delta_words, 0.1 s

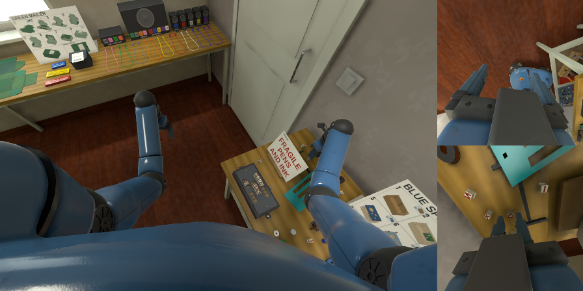R 478 767 399, 0 100 0, -96 0 -26, 26. L -277 700 480, 0 100 0, 98 0 -17, 94. Base. Camera 1586, 0 86 51, 100 0 0

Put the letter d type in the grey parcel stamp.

R left 1 down 9 away 1 L right 0 B500500500
